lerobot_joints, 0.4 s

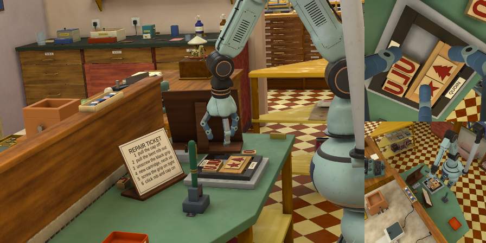R joints -12 15 129 -25 30 -148, 368 28 114, 7 -18 -98, -100 -2 -7, 65, tips 0 -41 147, 35 20 147, -35 20 147. Torso joints 299. Base. Camera -141 1678 650, 35 -90 -26, -94 -34 -8
{"j1.pos": -11.5, "j2.pos": 15.1, "j3.pos": 129.2, "j4.pos": -25.3, "j5.pos": 29.9, "j6.pos": -147.5, "grip.pos": 46, "thumb_x.pos": 0.0, "thumb_y.pos": -40.8, "thumb_z.pos": 146.6, "index_x.pos": 35.5, "index_y.pos": 20.2, "index_z.pos": 146.5, "middle_x.pos": -35.2, "middle_y.pos": 20.0, "middle_z.pos": 146.7, "t1.pos": 299.2, "forward.pos": 0.0, "left.pos": 0.0, "turn_left.pos": 0.0}

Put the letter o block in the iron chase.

{"j1.pos": 1.2, "j2.pos": 13.5, "j3.pos": 135.0, "j4.pos": -6.2, "j5.pos": 20.5, "j6.pos": -146.8, "grip.pos": 46, "thumb_x.pos": 0.0, "thumb_y.pos": -40.9, "thumb_z.pos": 146.7, "index_x.pos": 35.6, "index_y.pos": 20.2, "index_z.pos": 146.4, "middle_x.pos": -34.7, "middle_y.pos": 19.6, "middle_z.pos": 146.7, "t1.pos": 299.1, "forward.pos": 0.0, "left.pos": 0.0, "turn_left.pos": 0.0}
